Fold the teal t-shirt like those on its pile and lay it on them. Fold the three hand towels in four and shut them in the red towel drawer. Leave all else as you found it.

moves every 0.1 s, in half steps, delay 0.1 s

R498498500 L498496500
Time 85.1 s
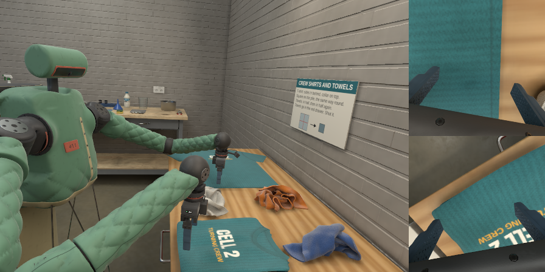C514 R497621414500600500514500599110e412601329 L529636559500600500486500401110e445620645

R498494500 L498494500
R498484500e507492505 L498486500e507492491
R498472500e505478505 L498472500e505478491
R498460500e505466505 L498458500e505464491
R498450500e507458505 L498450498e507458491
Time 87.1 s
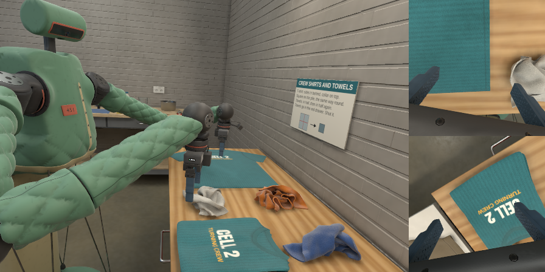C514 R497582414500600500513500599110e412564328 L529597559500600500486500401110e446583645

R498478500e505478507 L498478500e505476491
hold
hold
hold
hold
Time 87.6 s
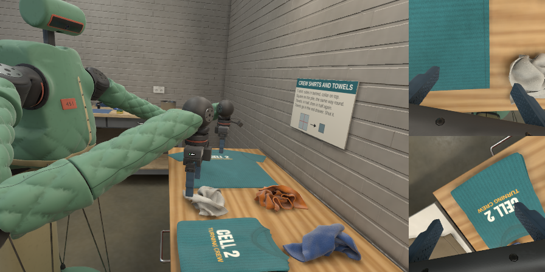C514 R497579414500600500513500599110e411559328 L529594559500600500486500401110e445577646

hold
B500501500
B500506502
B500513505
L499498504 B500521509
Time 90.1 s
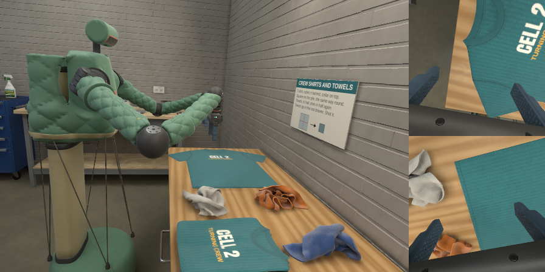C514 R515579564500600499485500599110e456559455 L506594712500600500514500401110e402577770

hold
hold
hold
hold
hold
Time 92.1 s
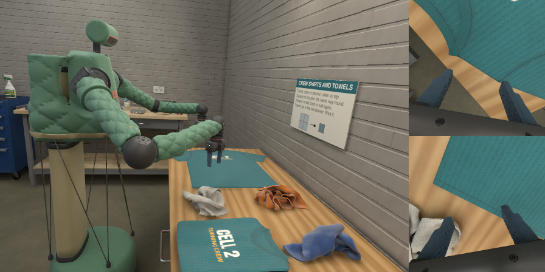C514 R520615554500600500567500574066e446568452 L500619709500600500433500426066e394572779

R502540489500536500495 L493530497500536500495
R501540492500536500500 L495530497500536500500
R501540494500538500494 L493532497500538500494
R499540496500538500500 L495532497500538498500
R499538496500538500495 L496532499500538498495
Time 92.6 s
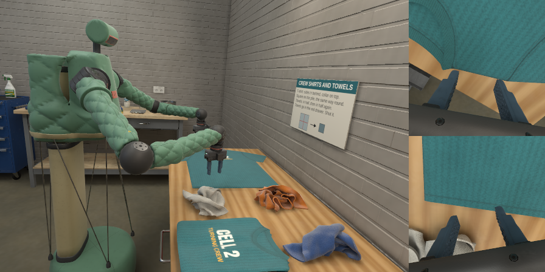C514 R521627552499600500588501548055e443573453 L499628708500600500412500452055e393573779

R499536496500536498500 L498532498500536500500
R500536498500534498500 L498530500500534500500
R500534498500526500500 L498530500500526500500
R498534498500518500500 L498532500500518500500
R498530500500512498500 L498530498500512500500
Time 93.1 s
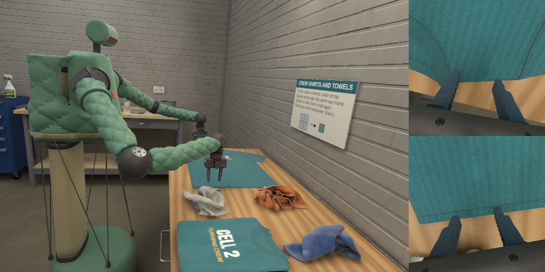C514 R521637551500600500598501521050e441578454 L498637708500600500402500479050e393574778

R498526500500510498500 L498528500500510500500
R498516500500506500500 L498518500500506498500
hold
hold
L498496498500500500500
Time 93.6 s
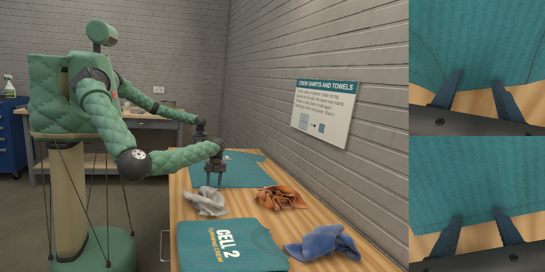C514 R521642552500600500599500515050e440581455 L498642708500600500401500485050e392576778

hold
hold
R498496500 L496494501
R496494501
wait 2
R498498500
hold
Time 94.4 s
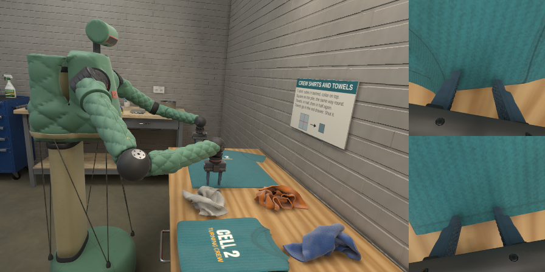C514 R521642552500600500599500515050e440581455 L498642708500600500401500485050e392576778

R498500500 L498498500
R498504500 L498502500
R498508500 L498506500
R500508498 L500508500
R500508498 L500508500
R500508500 L498508498
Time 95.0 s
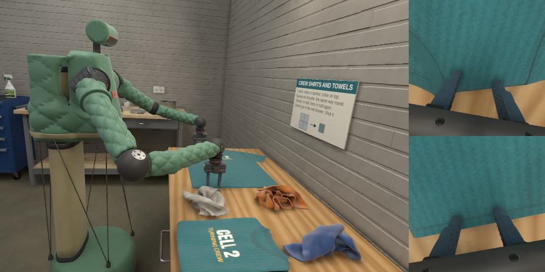C514 R521644552500600500599500515050e440582455 L498643708500600500401500485050e392576777

R498506500 L498506498
R498504500
hold
hold
R498504500502500500490 L498500500500500500490
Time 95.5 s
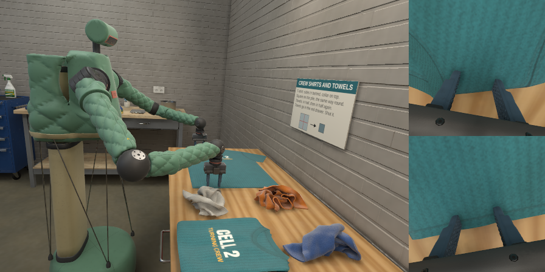C514 R521644552500600500599500515050e440582455 L498645708500600500401500485050e392577777

R498504500502500500490 L498500500500500500490
R498504500500500500490 L498500500500500500490
L498500498500500500503
R498504500500500500495 L498500500500500500496
hold
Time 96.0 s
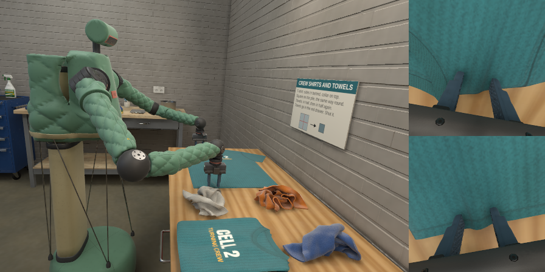C514 R521644552500600500599500515041e440582456 L498645708501600500401500485042e392577777

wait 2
L498500498
hold
R498504498500500500493 L498500498500500502492
hold
L498500500500500500503
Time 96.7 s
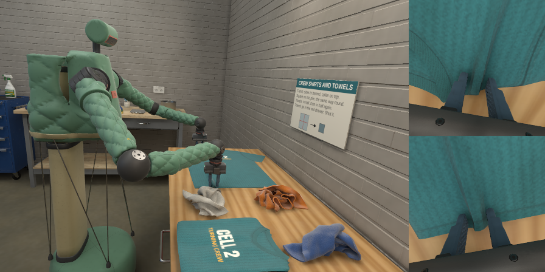C514 R522644552500600500599500515029e440582456 L498645708500600500401500485029e392577777

hold
R496504501502500500494 L498500500500500500490
L498500500500500500490
L498500500500500500490
hold
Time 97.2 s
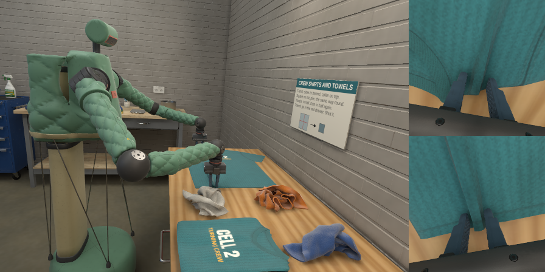C514 R521644552500600500599500515023e439582455 L498645708500600500401500485022e392577777

L498500498500500500503
hold
R498504498500500500493 L498500500502500500490
L498500500502500500490
L498500500500500500490
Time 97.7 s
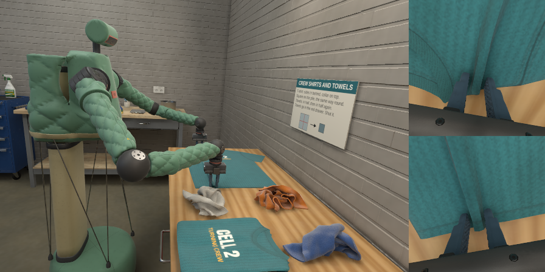C514 R521644552500600500599500515023e440582455 L498645708500600500401500485025e392577777

L498500498500500500504
R498504500500500500494 L498500498500500502497
Le514498496
L498500500500500500496
hold
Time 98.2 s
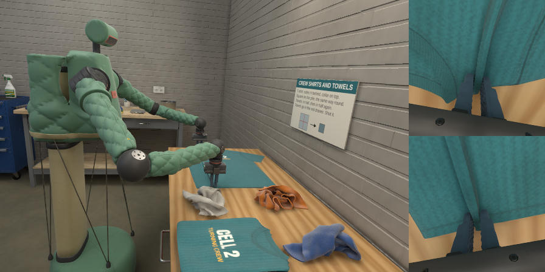C514 R522644552500600500599500515011e440582456 L498645708500600500401500485012e393576777

hold
R496504499500500500495 L498500500500500500495
hold
hold
hold
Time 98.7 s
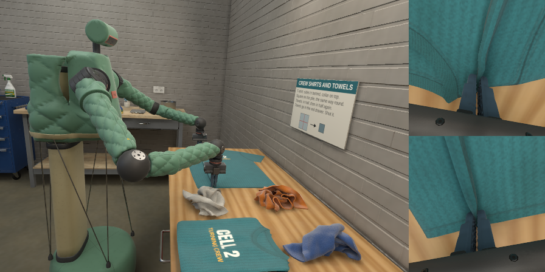C514 R521644552500600500599500515005e440582455 L498645708500600500401500485005e393576778

hold
R498504500
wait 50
R498488498 L498486500
R496472499 L498470500
R496460499 L496458501
R495454497 L494454501
R495454497 L494454501
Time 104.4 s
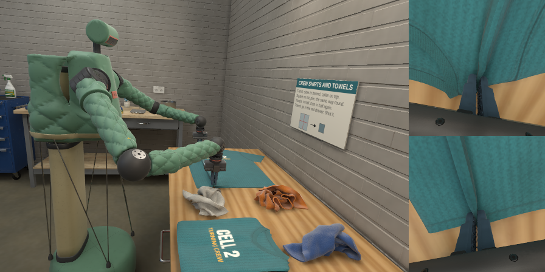C514 R521640552500600500599500515004e440580455 L498640708500600500401500485005e393574778

R496452499 L496454499
R496452499 L498454498
R498450498502500498500 L496452501500500498500
R496450499501500496500 L496450501501500496500
R494450499 L494448499
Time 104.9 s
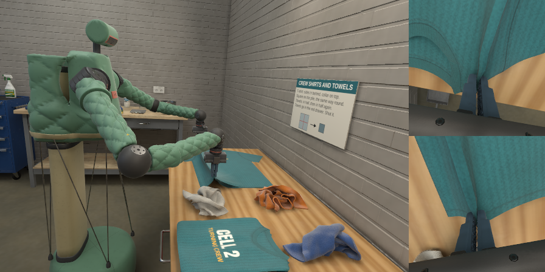C514 R521628552501600500599499515004e441576453 L498629708501600500401501485005e393570780

R494448499499500496500 L494448499502500498500
R494448499 L494450499499500496500
R494446499501500496500 L494448499499500496500
R492446499 L492446499
R491444497499500496500 L492442499502500498500
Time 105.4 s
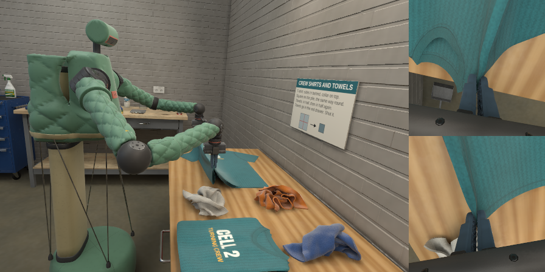C514 R520615551504600501599496515004e441571450 L497616708504600500401504485005e392566783

R491442497499500496500 L490444500501500496500
R492442499 L490442500
R490442500502500498500 L489442498499500496500
R490440500501500496500 L489440498
R487440496 L488442498502500498500
